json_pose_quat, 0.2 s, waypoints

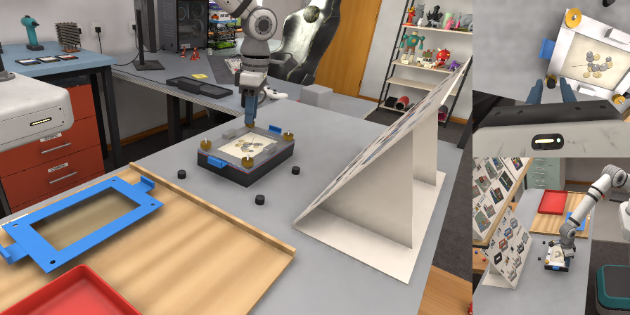R 522 455 73, 0 0 -100, 29 -96 0, 34. Base. Camera 881 -238 369, -44 77 -47, 85 52 6
{"arm": {"position": [0.522, 0.455, 0.073], "rotation": [0.000, 0.989, 0.145, -0.001], "gripper": 0.034}, "base": [0.000, 0.000, 0.000]}

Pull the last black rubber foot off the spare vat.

{"arm": {"position": [0.522, 0.455, 0.072], "gripper": 0.008}}
